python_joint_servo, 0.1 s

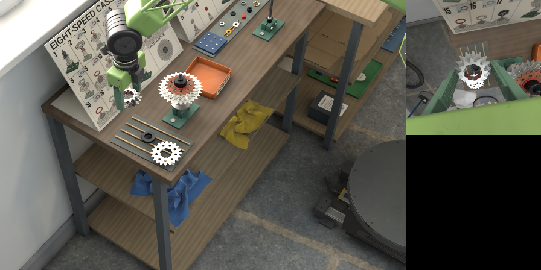R joints -2 52 82 -2 45 39, 1001 33 150, 3 -3 -100, -57 -82 1, 70. Torso joints 661. Base. Camera 931 1212 1427, -7 -63 -78, -99 10 1
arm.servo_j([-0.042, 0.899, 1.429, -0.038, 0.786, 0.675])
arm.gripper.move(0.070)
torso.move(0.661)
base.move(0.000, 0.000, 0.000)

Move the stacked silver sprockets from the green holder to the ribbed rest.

arm.servo_j([-0.045, 0.938, 1.417, -0.037, 0.748, 0.695])
arm.gripper.move(0.065)
